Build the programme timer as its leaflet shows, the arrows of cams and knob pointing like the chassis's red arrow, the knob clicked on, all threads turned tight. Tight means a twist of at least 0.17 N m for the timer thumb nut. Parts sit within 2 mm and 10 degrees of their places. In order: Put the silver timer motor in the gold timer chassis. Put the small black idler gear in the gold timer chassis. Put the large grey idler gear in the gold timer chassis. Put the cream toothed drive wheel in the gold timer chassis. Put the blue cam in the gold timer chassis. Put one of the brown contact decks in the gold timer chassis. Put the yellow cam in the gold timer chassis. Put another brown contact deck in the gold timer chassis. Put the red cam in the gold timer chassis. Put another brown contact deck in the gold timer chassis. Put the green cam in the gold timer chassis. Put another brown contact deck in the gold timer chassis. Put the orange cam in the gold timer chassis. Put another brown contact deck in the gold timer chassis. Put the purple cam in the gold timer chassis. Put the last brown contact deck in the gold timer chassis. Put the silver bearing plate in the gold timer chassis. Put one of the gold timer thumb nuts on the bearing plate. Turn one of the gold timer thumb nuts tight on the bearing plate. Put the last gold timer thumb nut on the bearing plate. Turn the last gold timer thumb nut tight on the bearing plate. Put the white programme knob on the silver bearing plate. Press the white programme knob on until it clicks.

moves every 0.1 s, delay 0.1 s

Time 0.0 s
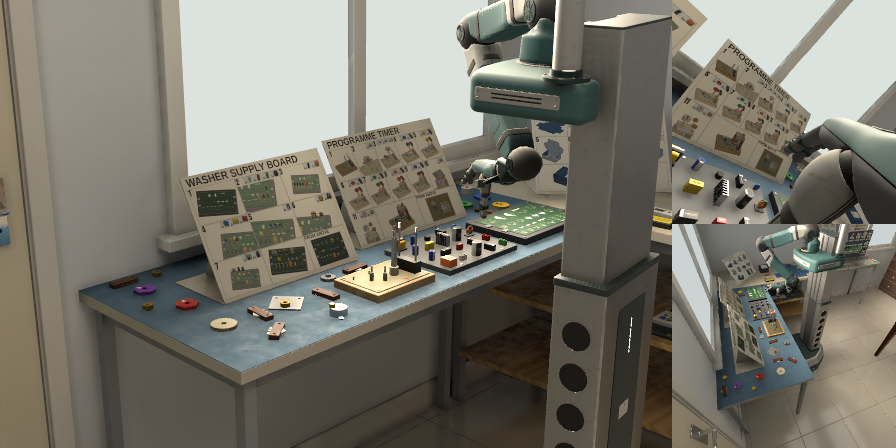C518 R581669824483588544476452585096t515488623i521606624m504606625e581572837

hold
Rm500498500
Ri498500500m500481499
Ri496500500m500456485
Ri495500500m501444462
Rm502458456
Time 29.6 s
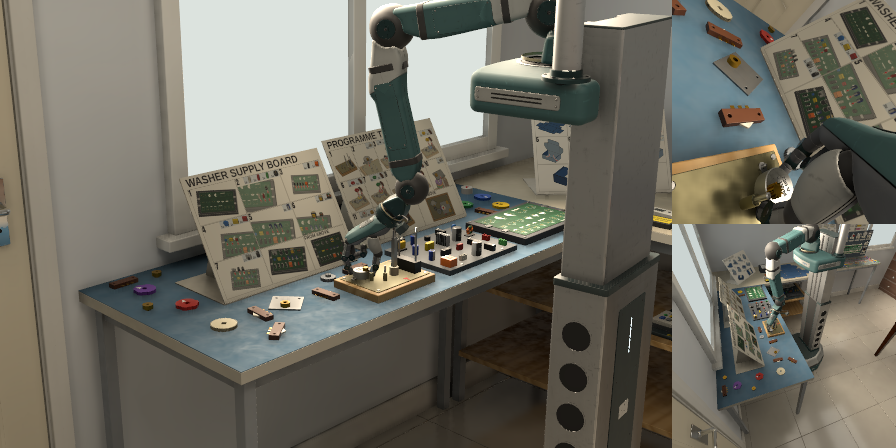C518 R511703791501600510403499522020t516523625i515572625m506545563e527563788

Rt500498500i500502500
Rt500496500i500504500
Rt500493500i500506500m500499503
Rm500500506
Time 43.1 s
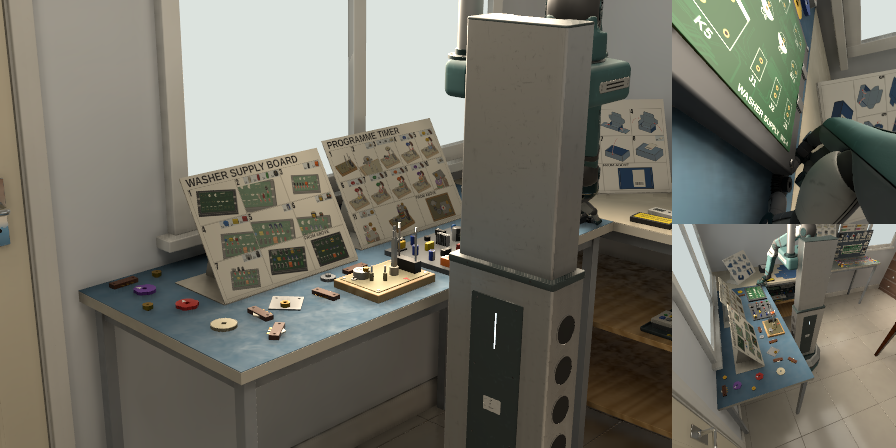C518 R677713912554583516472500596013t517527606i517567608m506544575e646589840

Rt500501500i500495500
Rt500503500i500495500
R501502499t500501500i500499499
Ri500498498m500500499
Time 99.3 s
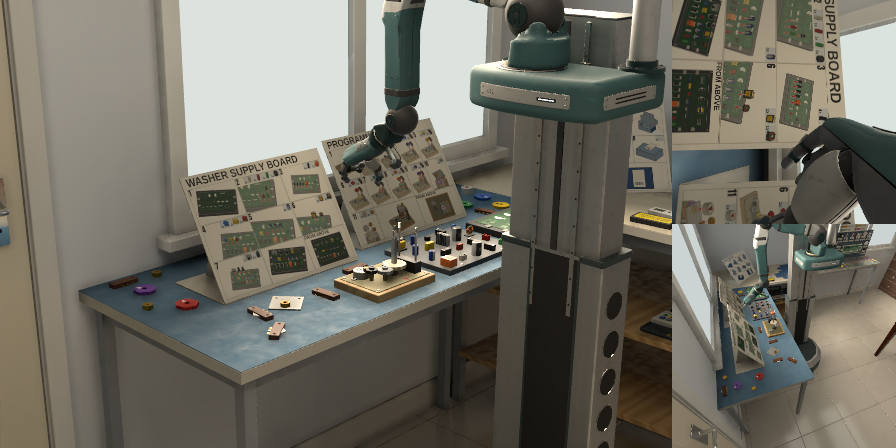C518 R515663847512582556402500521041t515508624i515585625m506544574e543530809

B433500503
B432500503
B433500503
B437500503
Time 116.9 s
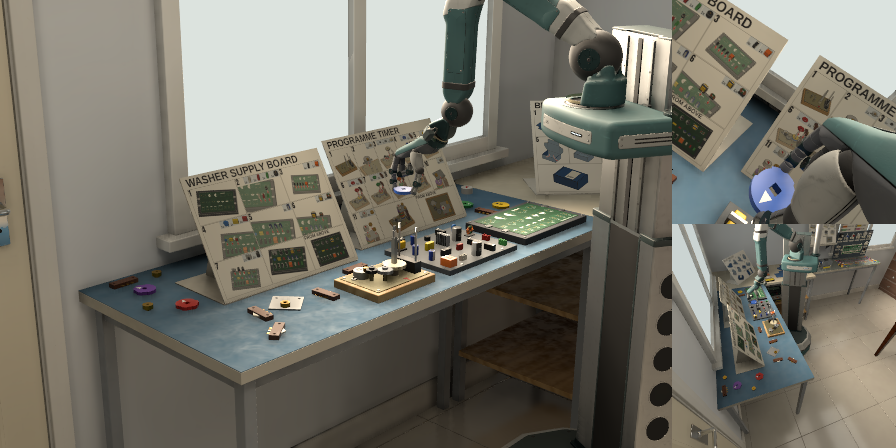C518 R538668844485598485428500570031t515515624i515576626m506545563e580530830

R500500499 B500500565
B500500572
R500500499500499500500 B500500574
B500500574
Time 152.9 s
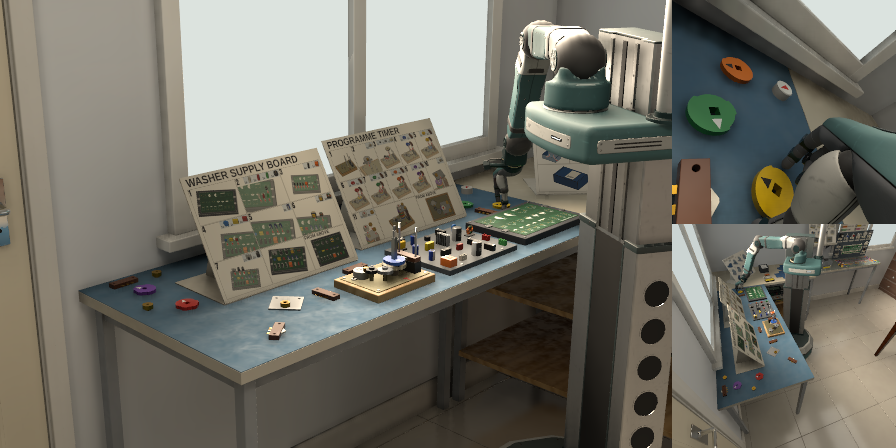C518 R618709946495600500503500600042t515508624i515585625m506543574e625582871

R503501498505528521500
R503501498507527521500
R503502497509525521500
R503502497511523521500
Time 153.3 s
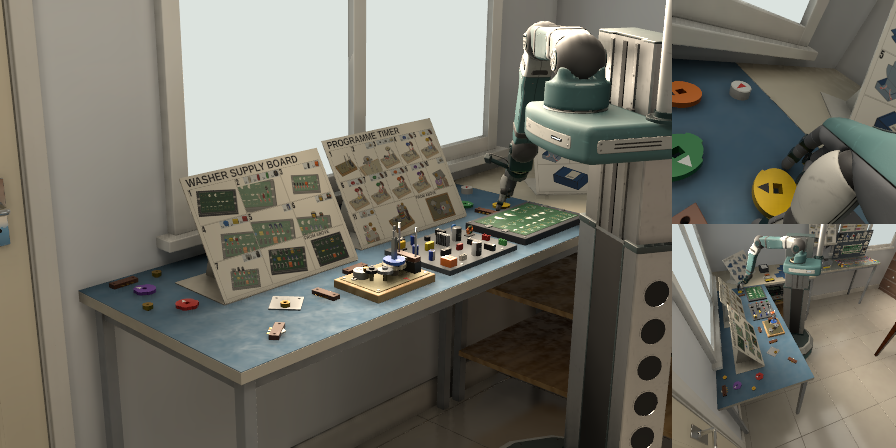C518 R618709946470595512538500592042t515508624i515585625m506543574e627582871

R503502497511518518500
R502502497509512513500
R501501499506507508500
R500501499503503504500
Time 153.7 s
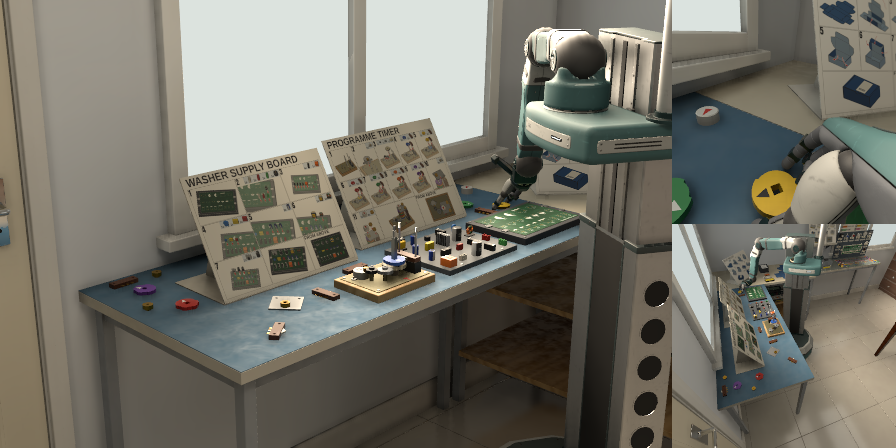C518 R619709946454581536561500579042t515508624i515585625m506543574e628586871

hold
hold
hold
R500499500498498498500t500501500i501499500
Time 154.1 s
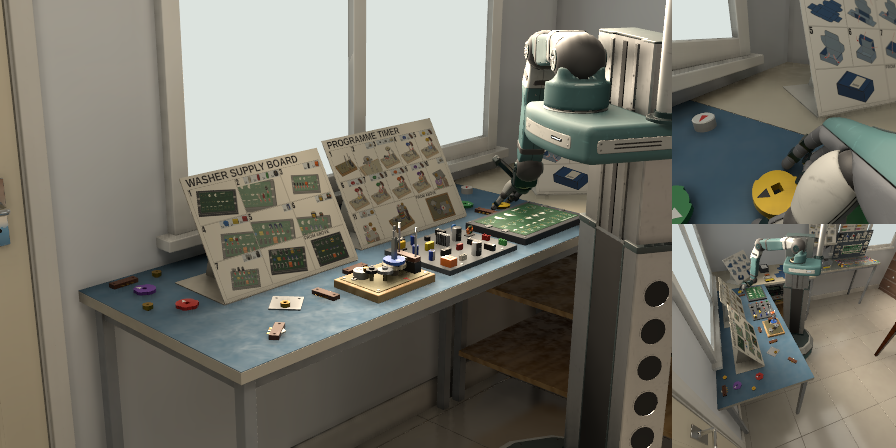C518 R619710946452578539564500577042t515508624i515585625m506543574e628588871

R500498500497497496500
R500499499497496495500i500499500
R499500499497496496500
hold
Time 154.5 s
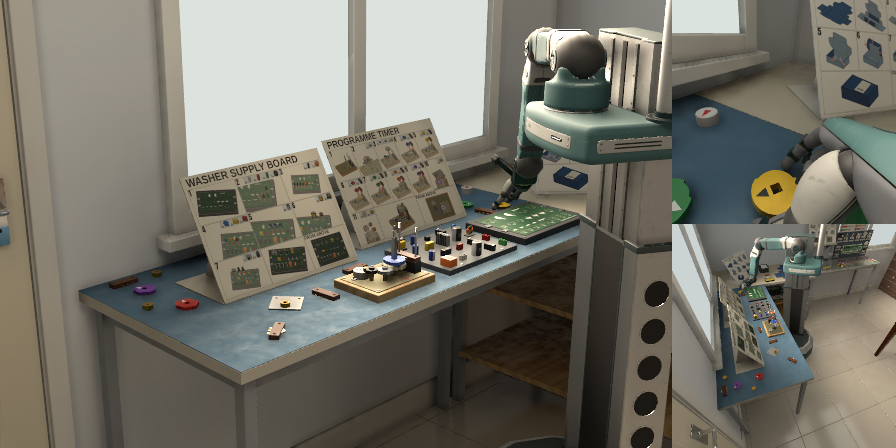C518 R619709946455582534560500580040t515508624i515584625m506543574e628586871

R500500500
hold
hold
Rt500506500i500494500
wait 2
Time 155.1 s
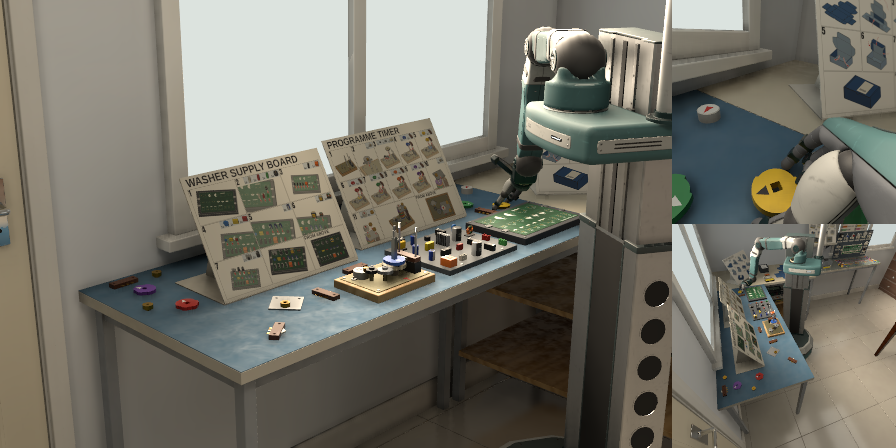C518 R619709946455583533559500581039t515509624i515583625m506543574e628586871

Rt499504500i500495500
Ri500495500
Rt500503500
Rt500501500i500499500
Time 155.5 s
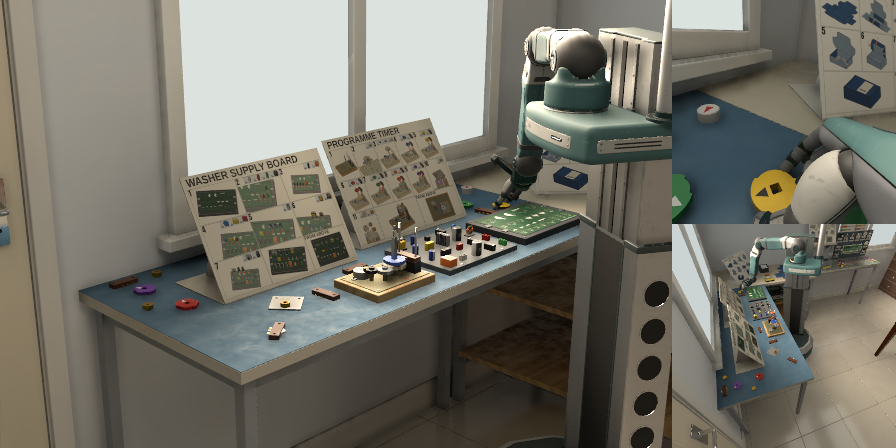C518 R619709946455583533559500581030t515515624i515576625m506543574e628586871

Rt500502500i500498500m500500498
R500500500500499499500t500503500i500497500m500500497
R499499501497496496500
R499499502495492492500t500504500m500500498
R499498502493488488500
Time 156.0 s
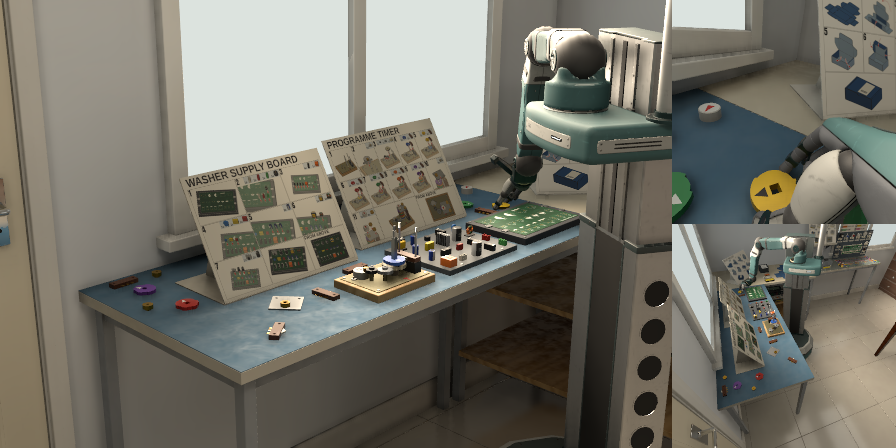C518 R619709946457586529556500583030t515515624i515576625m506543571e627584871

R498498502492485486500
R498499502493483485500
R498499502494482485500
R498499502495482485500
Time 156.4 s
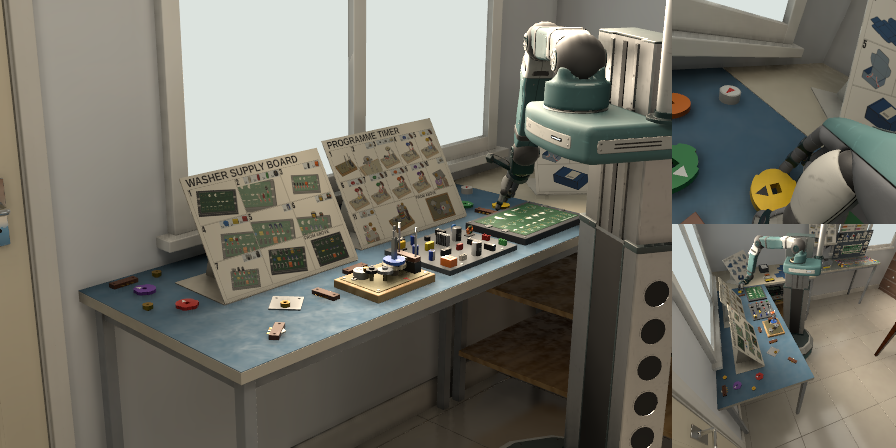C518 R618709946470594513539500592029t516515624i515576626m506544571e627582871

R498499502496482486500
R497499501497481486500
R497499500498481486500
R497500500499481486500
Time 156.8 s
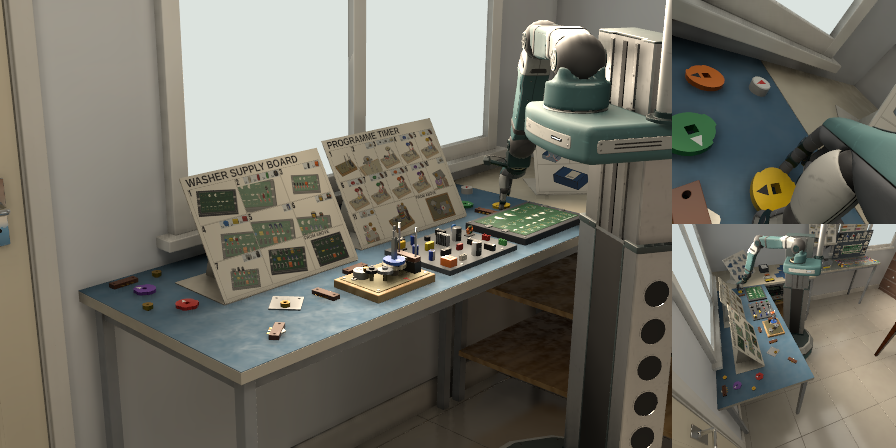C518 R618709946489599502513500599029t516515624i515576626m506544571e626581871

R497500500500482487500
R498500500501485490500
R499500500501489492500
R499500499501494496500
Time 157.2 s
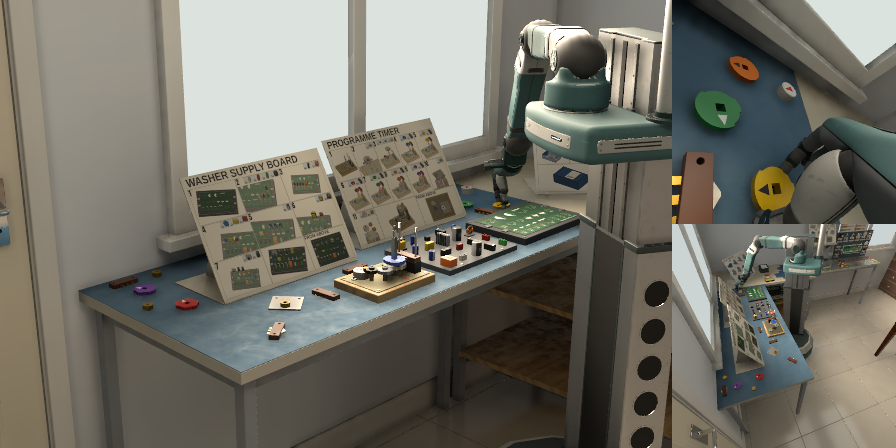C518 R618709946507600501487500599029t515516624i515576626m506544571e624581871

hold
R500500500
Rt499503500i501496500m500500499
Rt499502500i501497500
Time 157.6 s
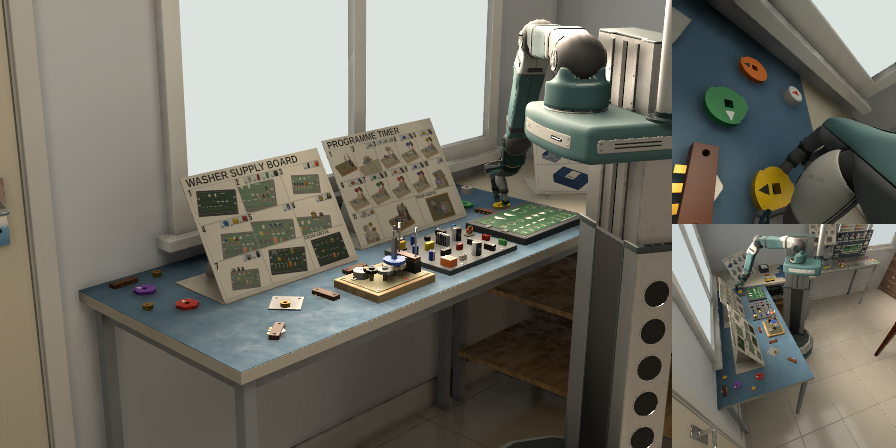C518 R618709946510599502481500598029t515516624i515576626m506544571e624581871

Rt500501500i500499500m500500499
Rt501499500i500501500m500500501
Rt501497500i500504500m500500501
Rt501495500i500505500
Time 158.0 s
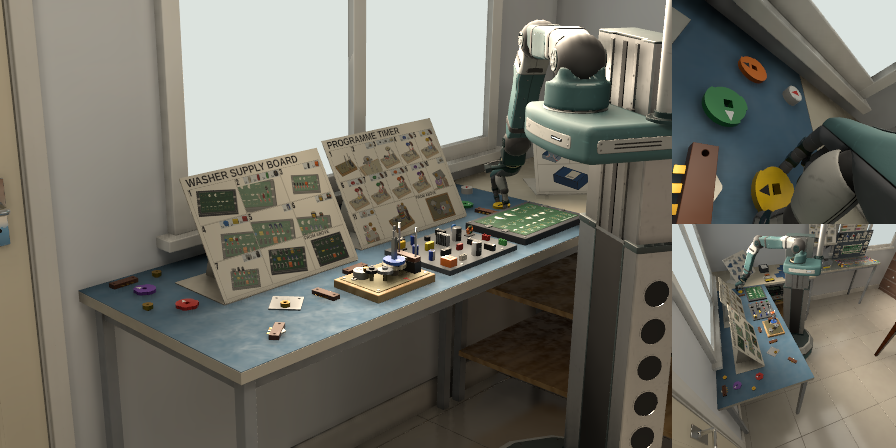C518 R618709946510599502482500598030t515515625i515577626m506544570e624581871

Rt500493500i500509500m500500502
Rt500495500i500506500m500500503
hold
R500500500500501501500m500500502
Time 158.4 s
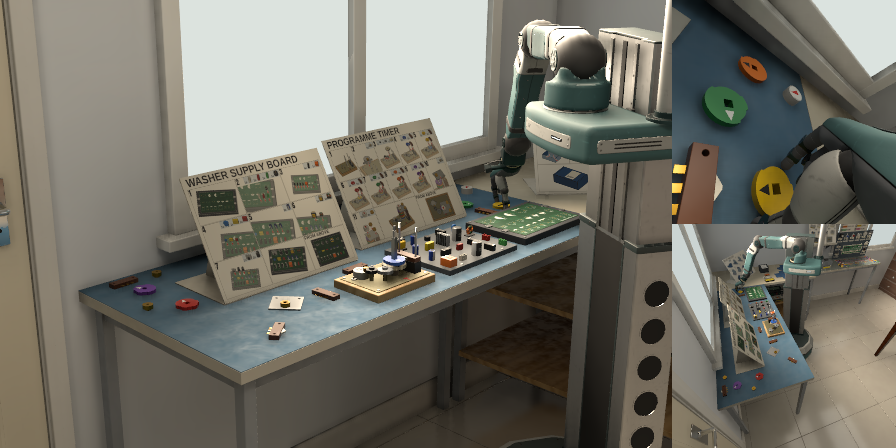C518 R618709946510599502482500598040t515509625i515585626m506543572e624581871

R501500500499505503500
R502500500499509507500
R502500500499515511500
R503500500500520514500
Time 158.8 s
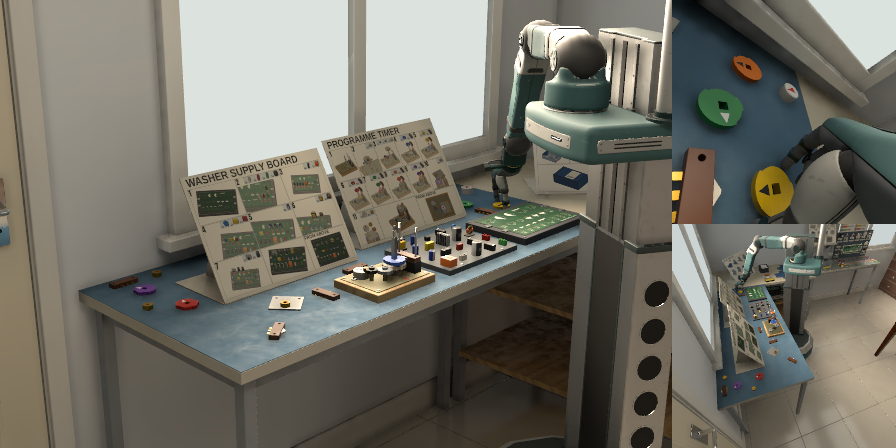C518 R618709946504600501491500600042t516508625i515585626m506543574e625581871

R503500500501522516500
R503501500502521515500
R502501500502516512500
R502500500501511508500
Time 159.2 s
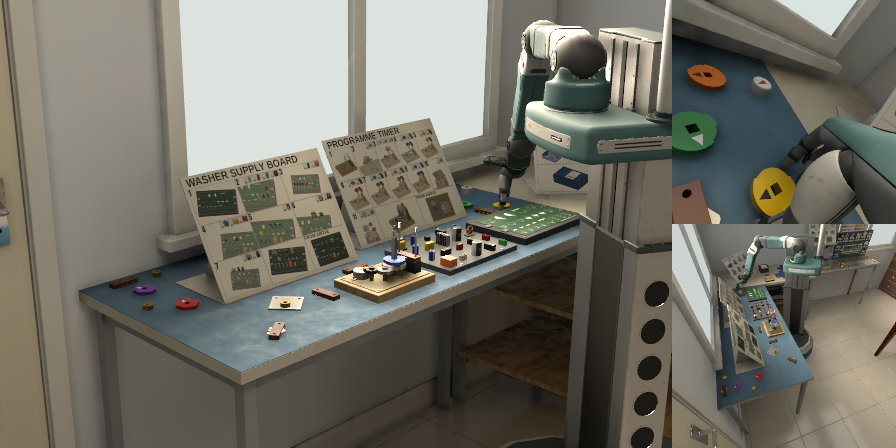C518 R618709946484599503519500598042t516508625i515585626m506543574e626582871

R501500499501505504500
hold
R500500500
hold
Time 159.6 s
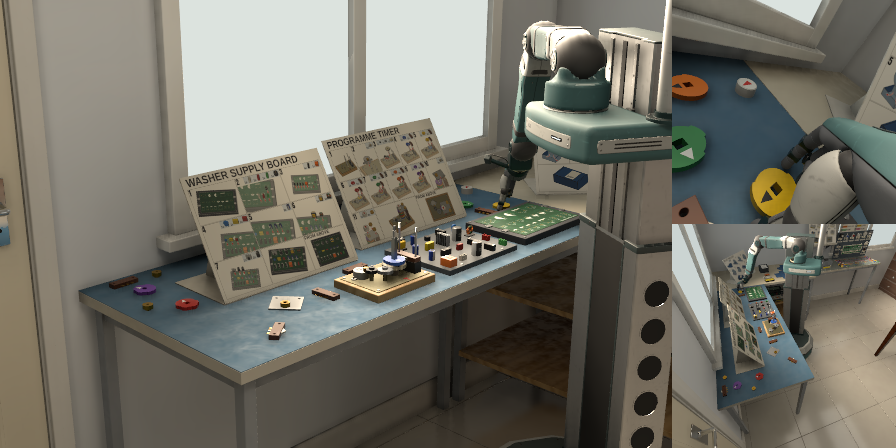C518 R619709946477597507529500596042t516508625i515585626m506543574e626582871

hold
R500500499500501501500
R499500498500502502500
hold
R500499500500501501500t499503500i500498500m500500499
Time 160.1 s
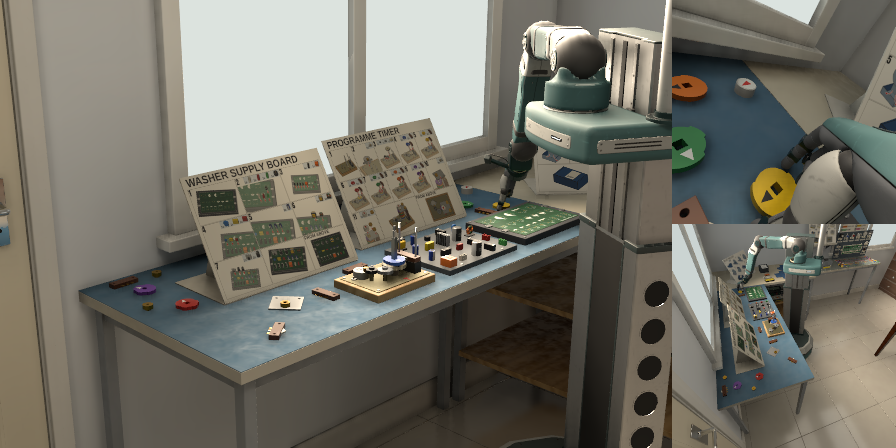C518 R618709946476597507530500595042t516508625i515586626m506543574e626582871

Rm500500498
R500500500t499500500i500501500m500500501
Rt500498500m500500501
hold
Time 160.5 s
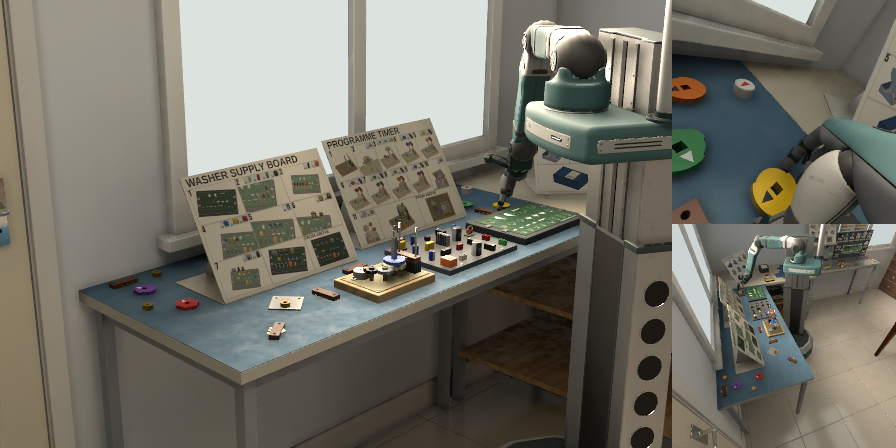C518 R618709946476597507531500595039t515510625i515584626m506543573e626582871

Rt500504500i500497500
Rt500504500
Rt500504500
Rt500503500i500496500
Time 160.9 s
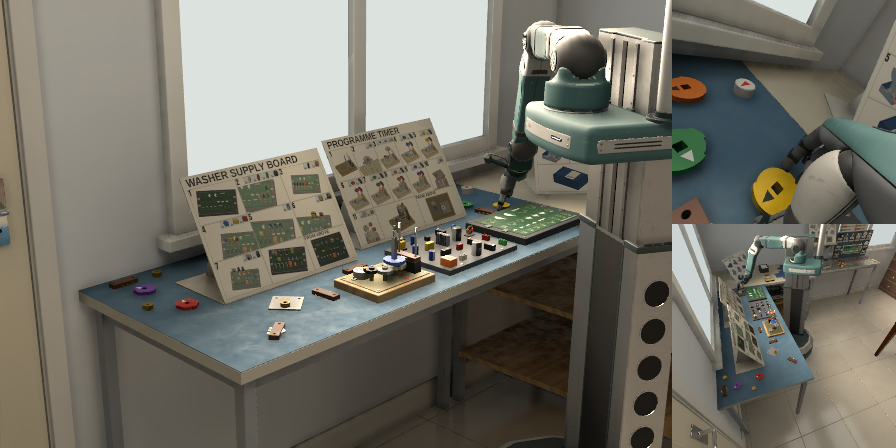C518 R618709946476597507531500595036t515512625i515583626m506543574e626582871

Rt500503500i500496500
Rt500503500i500496500
Rt500503500i500495500
Rt500504500i500495500
Rt500504500i500494500
Rt500501500i500497500
Rt501505499i501494499m500500499
Rt501509499i501490498m500500497
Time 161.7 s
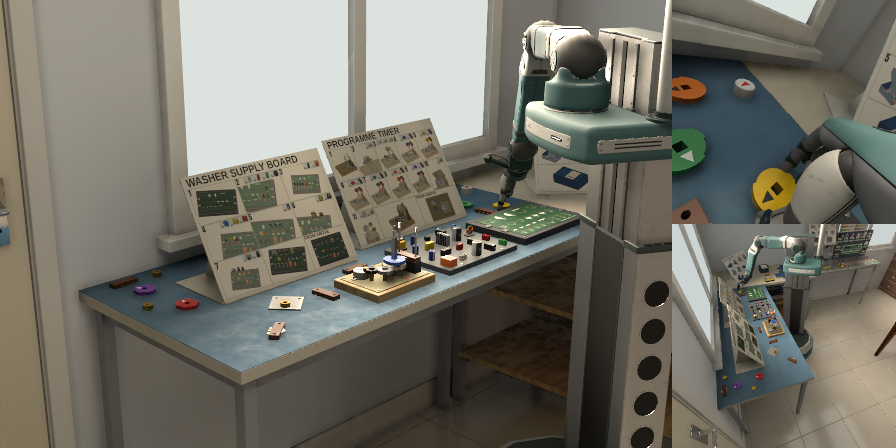C518 R618709946476597507531500595030t515515625i515577626m506543574e626582871

R500495500
R500485500t501511499i501490499m500500497
R499477496m500500497
R498473488500499500500m500500497
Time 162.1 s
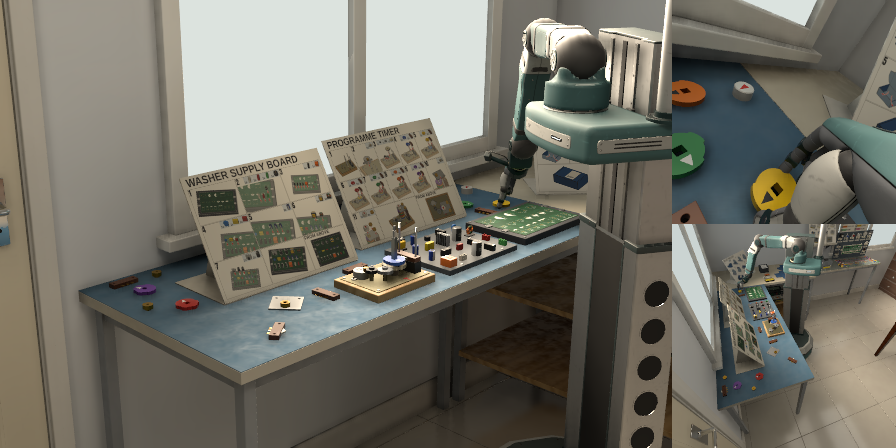C518 R618707946476597507531500595028t515516625i515575625m506543571e626579871

R494474474i501490498m500500497
R490479457500498500500
R488484444500497500500t501510498m500500497
R486487438499496500500
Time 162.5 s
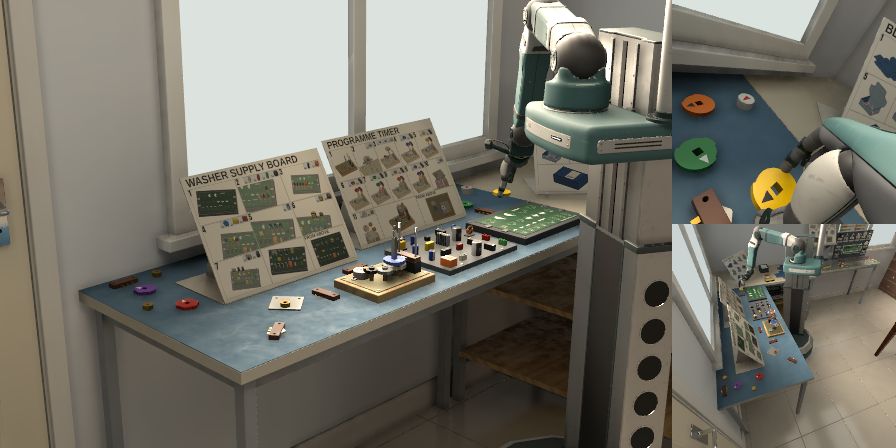C518 R616696935475597508529500596028t515517625i515575625m506544568e625565870

R486489436499496500500m500500497
R485490436499496500500
R484490436499495500500
R484489436499494500500t500510499m500501498
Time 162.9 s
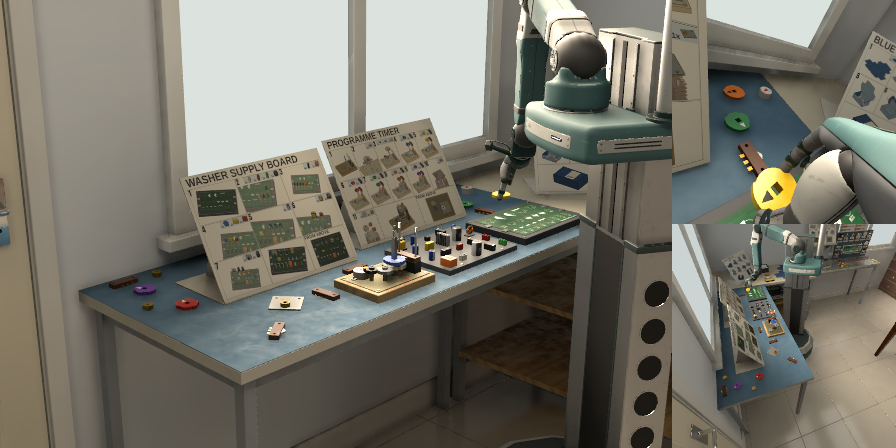C518 R611691909475597506524500597028t515517624i515575625m506544564e621553867

R476489442499492500500
R463489451500488500500
R450490461500484500500
R442489469499482500500
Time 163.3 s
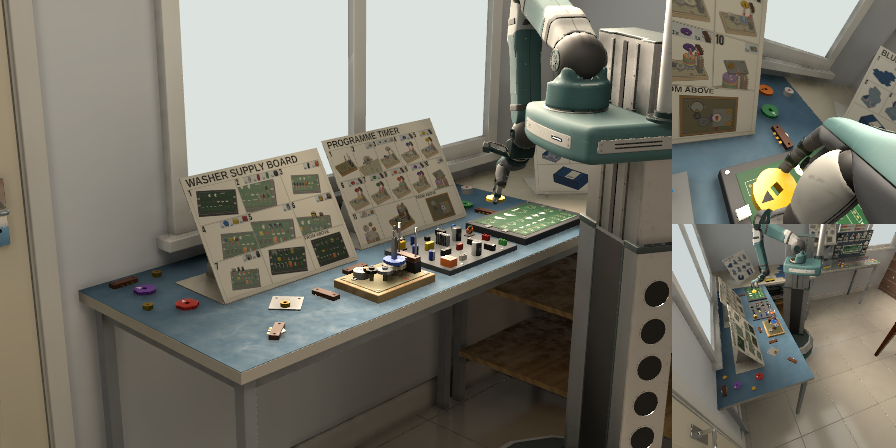C518 R599685882475597502509500600029t515516624i515575625m506545563e608547862

R439489471499481500500
R439490469499481500500
R440490465500481500500
R443489462500481500500
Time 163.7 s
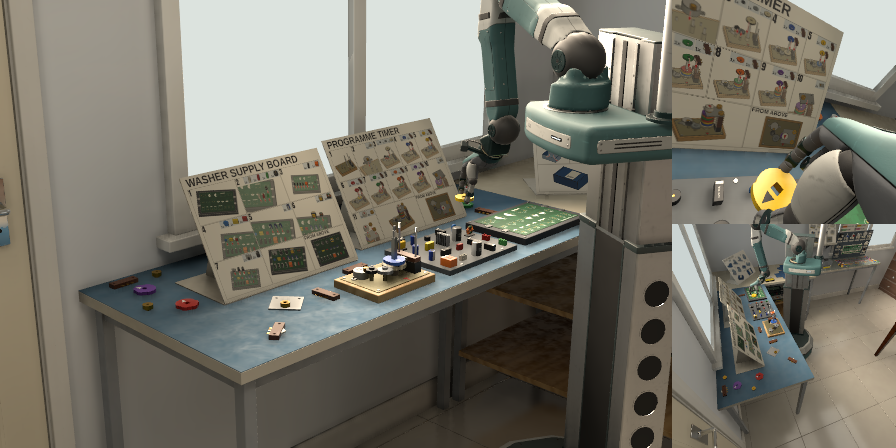C518 R578681871476597496485500599029t515516624i515575625m506545563e594543855

R446489458500481500500
R449490454499481500500
R452490450499481500500
R455489447500481500500
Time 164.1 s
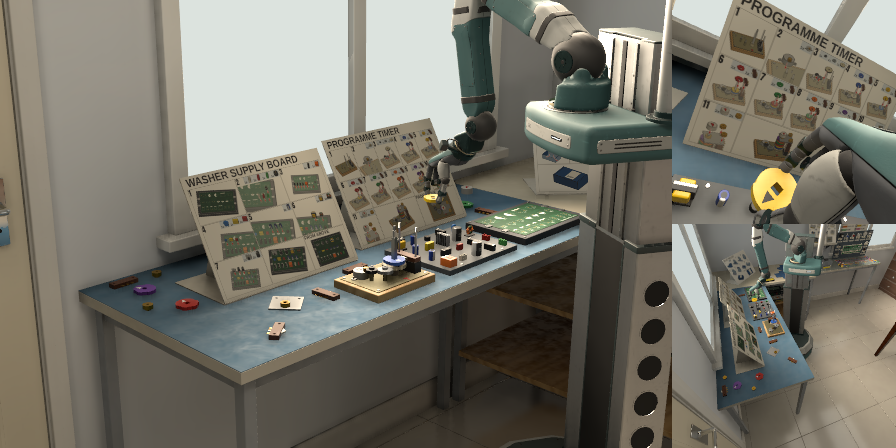C518 R556677855479597489458501591029t515516624i515575625m506545563e578538841

R460489444500480501500
R464489442500481501500
R468490439499481500500
R472490437499481500500
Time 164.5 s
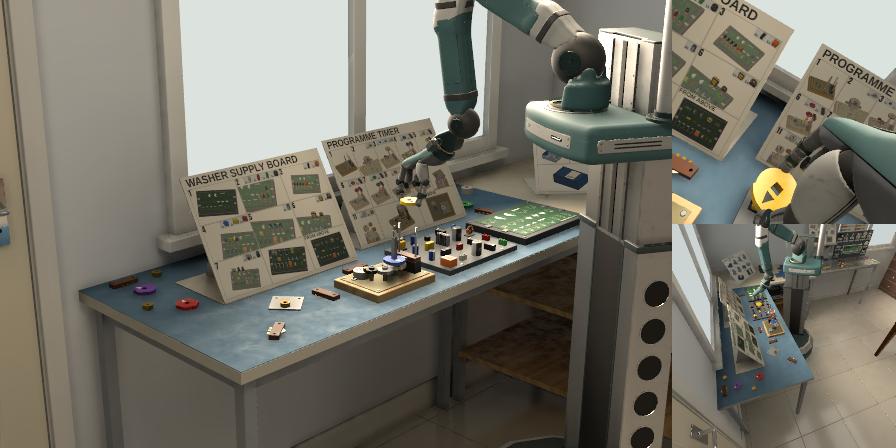C518 R540672832482597484435500576029t515516624i515575625m506545563e567534823

R479492436500481500500
R485495438500481500500
R490498446500484500500
R494500459499489500500
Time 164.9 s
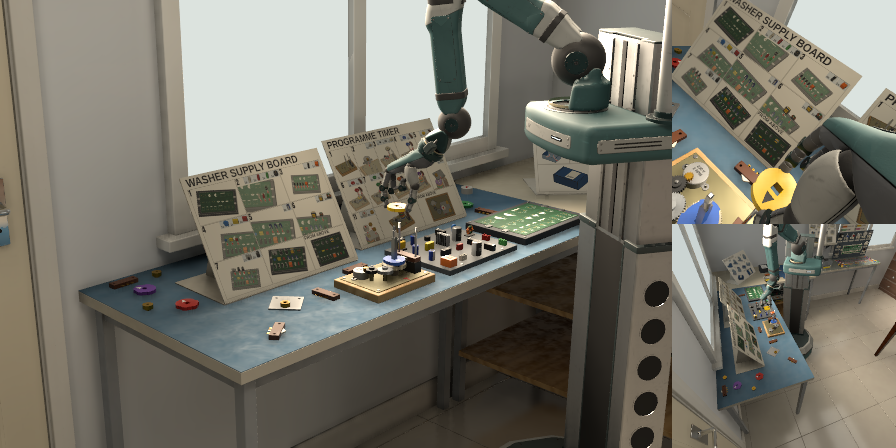C518 R532669807488597480417501555029t515516624i515575625m506545563e562530805

R497500474499493500500
R499500487
hold
hold
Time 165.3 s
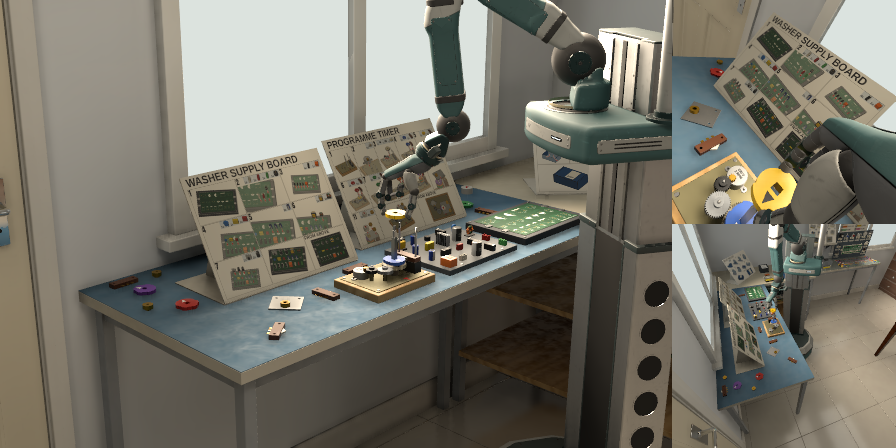C518 R531669796490597479411501545029t515516624i515575625m506545563e560530797

hold
hold
R499500500
hold
R499500500
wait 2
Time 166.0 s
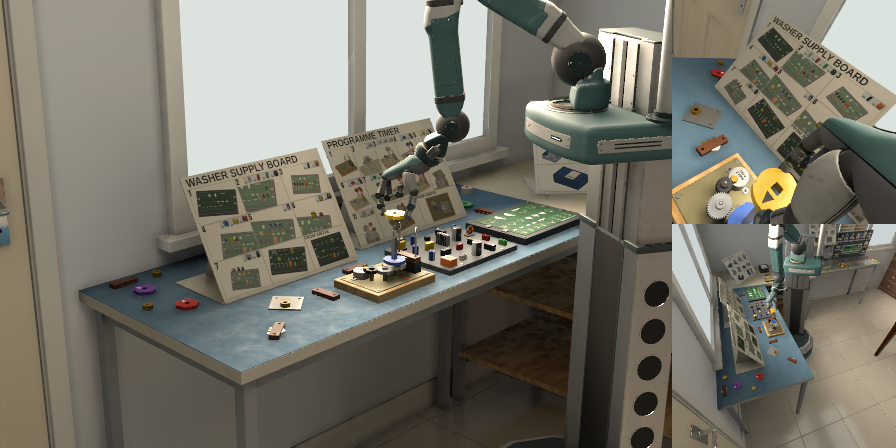C518 R530669795490597479411501545029t515516624i515575625m506545563e560530797

hold
R500505500
R500509500501499500500
R500510500
R500507500
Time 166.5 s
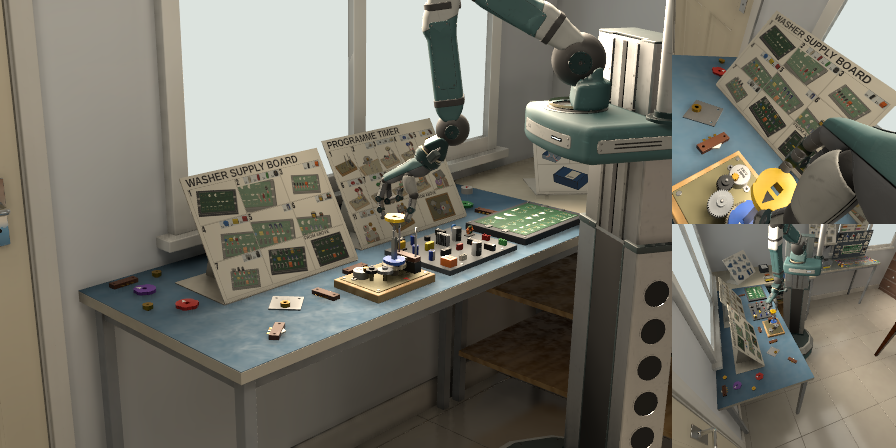C518 R530671795491597479410501544029t515516624i515575625m506545563e559532797

hold
R500501500
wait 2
R500501500
R500503500500499500500
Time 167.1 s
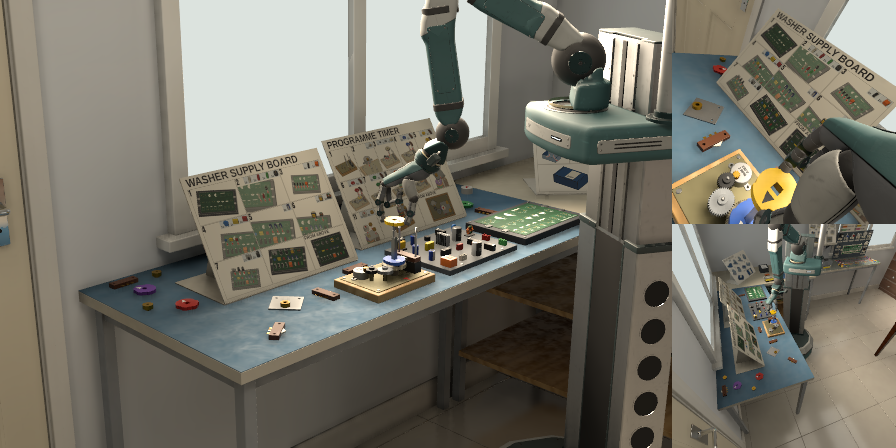C518 R530673795491597479410501544029t515516624i515575625m506545563e557534797

R500504500
R500504500
R500503500500500500500
hold
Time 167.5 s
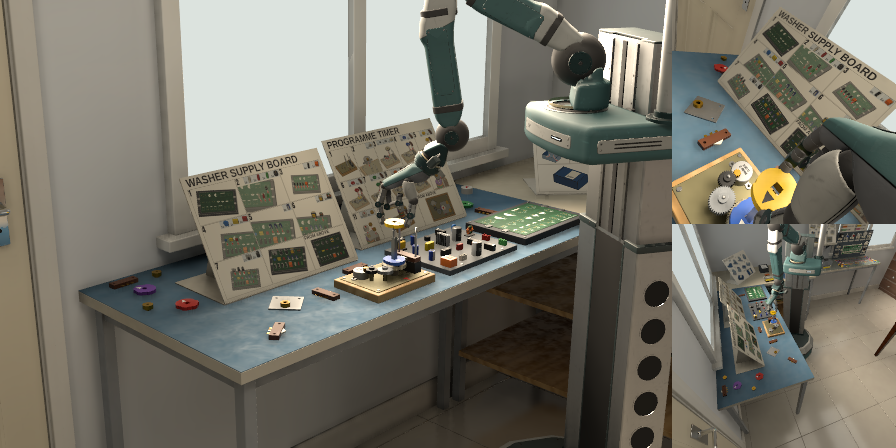C518 R530674795491597480410501544029t515516624i515575625m506545563e557536798

hold
hold
R500503500500500499500
R500507500
R500510500
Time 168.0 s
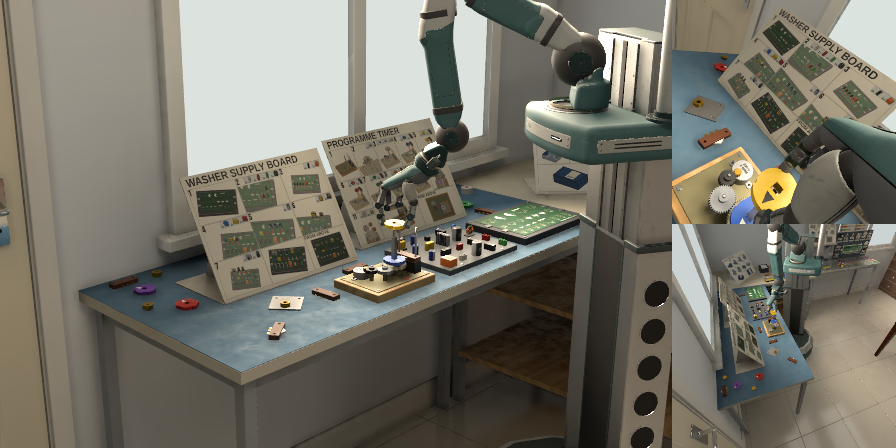C518 R530675795491597479410501544029t515516624i515575625m506545563e556536798

R501511500
R501511500
R500512501
R500517501
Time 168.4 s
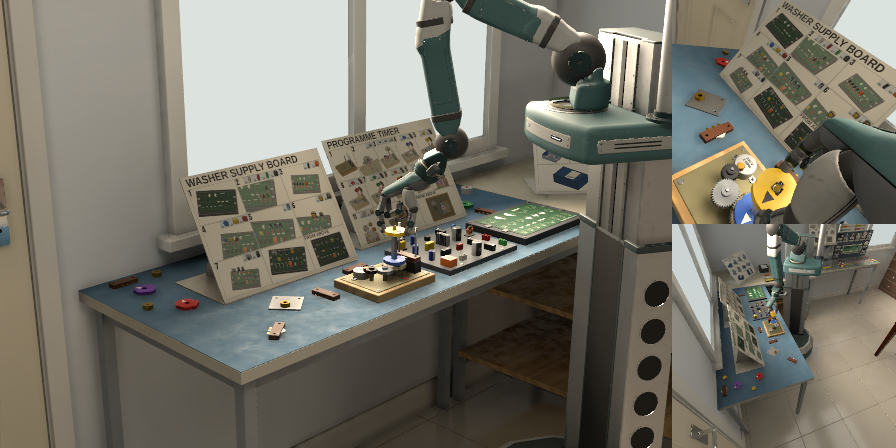C518 R531680795492598479410502544029t515516624i515575625m506545563e553541798

R500522500
R500524500
R501524500
R501519500
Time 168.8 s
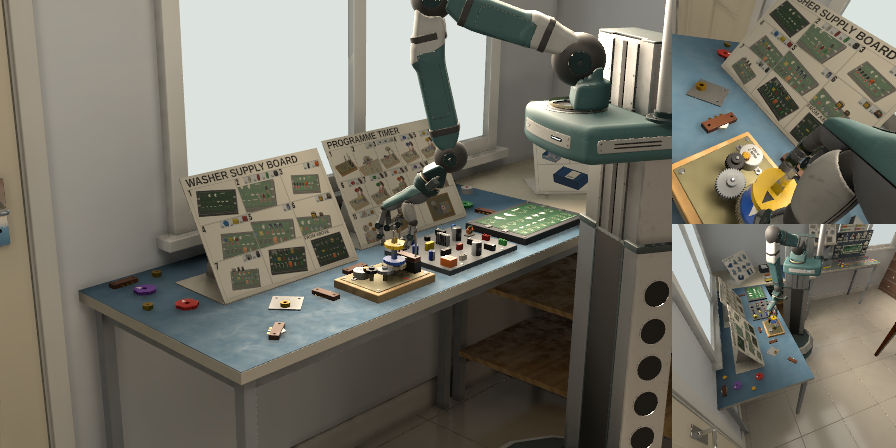C518 R530688795492598479410502544029t515516624i515575625m506545563e549550799

R500512500
R500506500
hold
hold
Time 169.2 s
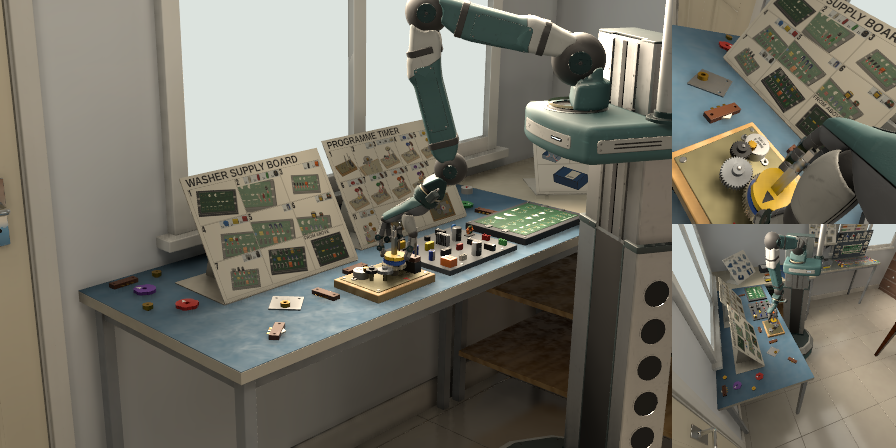C518 R531694795492598479410501544029t515516624i515575625m506545563e547556799

Rt501507499i500493499
Rt500503500i500498500
Rt500499500i500501500
Rt500497500i501503500
Rt500495500i500505500
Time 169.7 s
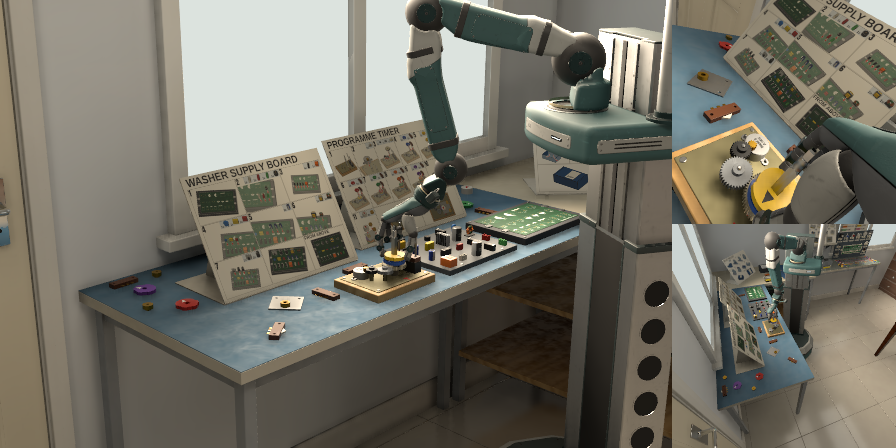C518 R531694795492598479410501544031t515515624i515577625m506545563e547556799

Rt500495500i500506500m500499505
Rt500497500m500498507
Ri500502500m500499509
R500498500m500500506
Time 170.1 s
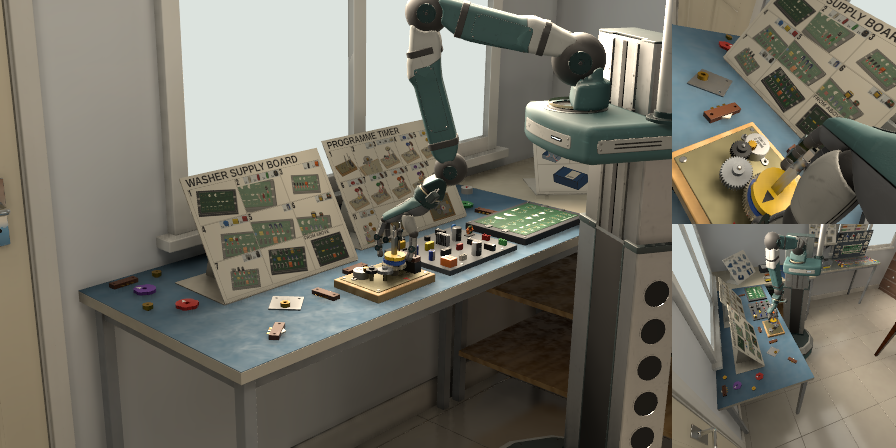C518 R531694795492598479410501544037t515511624i515583625m506543568e547556799

R500490500m500501504
R500482500m500501503
R500478500
R500476500
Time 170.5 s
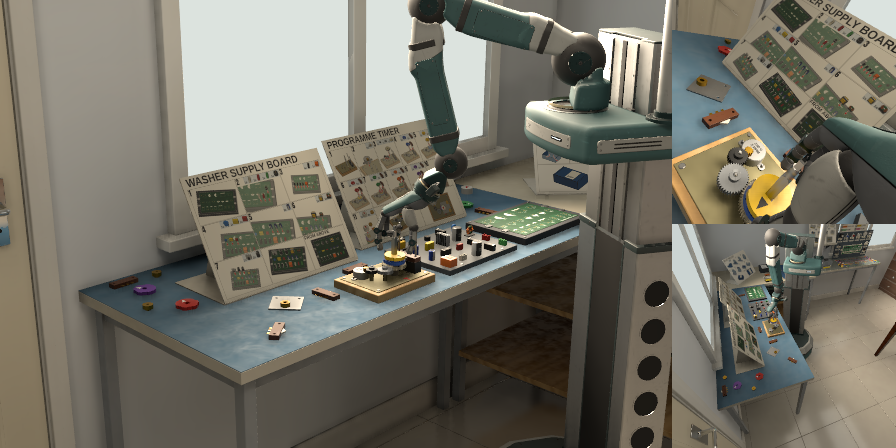C518 R530689795491598480410501544038t515510624i515583625m506544574e549552799

R500476500
R500476500
R500476500
R498476499
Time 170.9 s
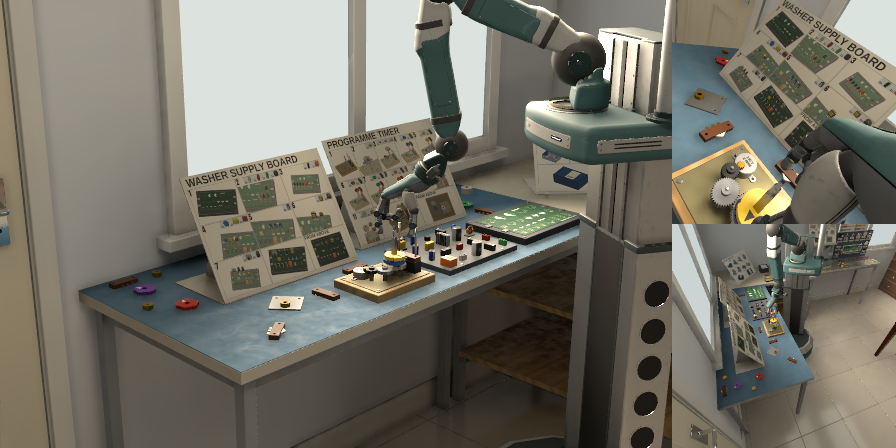C518 R531679795492598480410501544038t515510624i515583625m506544574e553541798

R490477494500498500500
R479480489501495500500
R464492480501492500500
R453506472502489499500
